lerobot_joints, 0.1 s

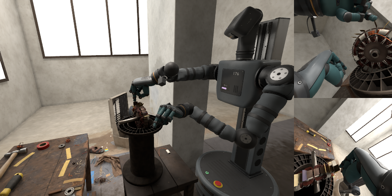R joints 87 13 -75 81 21 -110 72, 586 -108 743, 23 -35 -91, 82 -42 38, 0, tips 21 44 80, 18 48 125, 6 44 75, -10 40 66, -22 39 60. L joints 32 3 -56 96 -64 -86 70, 544 51 669, 77 36 -53, -48 -23 -85, 0, tips 21 -44 80, 18 -47 124, 6 -44 75, -10 -40 66, -22 -39 60. Torso joints 397. Camera 732 533 935, -29 -92 -28, -95 31 -3
{"right_j1.pos": 86.5, "right_j2.pos": 13.3, "right_j3.pos": -74.8, "right_j4.pos": 81.4, "right_j5.pos": 21.2, "right_j6.pos": -109.6, "right_j7.pos": 72.3, "right_grip.pos": 0, "right_thumb_x.pos": 20.8, "right_thumb_y.pos": 44.2, "right_thumb_z.pos": 80.2, "right_index_x.pos": 17.7, "right_index_y.pos": 47.7, "right_index_z.pos": 124.5, "right_middle_x.pos": 6.0, "right_middle_y.pos": 43.9, "right_middle_z.pos": 74.8, "right_ring_x.pos": -10.2, "right_ring_y.pos": 40.3, "right_ring_z.pos": 66.2, "right_little_x.pos": -22.1, "right_little_y.pos": 38.9, "right_little_z.pos": 59.6, "left_j1.pos": 31.9, "left_j2.pos": 3.1, "left_j3.pos": -56.1, "left_j4.pos": 96.2, "left_j5.pos": -64.3, "left_j6.pos": -85.9, "left_j7.pos": 70.2, "left_grip.pos": 0, "left_thumb_x.pos": 20.9, "left_thumb_y.pos": -43.8, "left_thumb_z.pos": 80.4, "left_index_x.pos": 17.7, "left_index_y.pos": -47.3, "left_index_z.pos": 124.4, "left_middle_x.pos": 6.0, "left_middle_y.pos": -43.8, "left_middle_z.pos": 74.7, "left_ring_x.pos": -9.7, "left_ring_y.pos": -40.4, "left_ring_z.pos": 66.1, "left_little_x.pos": -22.4, "left_little_y.pos": -38.6, "left_little_z.pos": 59.6, "t1.pos": 397.2}

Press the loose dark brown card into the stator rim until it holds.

{"right_j1.pos": 86.3, "right_j2.pos": 13.3, "right_j3.pos": -74.8, "right_j4.pos": 81.4, "right_j5.pos": 21.1, "right_j6.pos": -109.5, "right_j7.pos": 72.5, "right_grip.pos": 0, "right_thumb_x.pos": 21.2, "right_thumb_y.pos": 44.4, "right_thumb_z.pos": 79.8, "right_index_x.pos": 17.3, "right_index_y.pos": 47.9, "right_index_z.pos": 124.9, "right_middle_x.pos": 6.0, "right_middle_y.pos": 43.4, "right_middle_z.pos": 75.1, "right_ring_x.pos": -10.2, "right_ring_y.pos": 40.3, "right_ring_z.pos": 66.1, "right_little_x.pos": -21.9, "right_little_y.pos": 38.6, "right_little_z.pos": 60.2, "left_j1.pos": 31.9, "left_j2.pos": 3.1, "left_j3.pos": -56.1, "left_j4.pos": 96.2, "left_j5.pos": -64.3, "left_j6.pos": -85.9, "left_j7.pos": 70.2, "left_grip.pos": 0, "left_thumb_x.pos": 21.5, "left_thumb_y.pos": -44.3, "left_thumb_z.pos": 80.3, "left_index_x.pos": 17.3, "left_index_y.pos": -47.2, "left_index_z.pos": 124.2, "left_middle_x.pos": 6.1, "left_middle_y.pos": -43.6, "left_middle_z.pos": 75.5, "left_ring_x.pos": -9.8, "left_ring_y.pos": -40.4, "left_ring_z.pos": 66.0, "left_little_x.pos": -22.4, "left_little_y.pos": -38.6, "left_little_z.pos": 59.5, "t1.pos": 397.2}
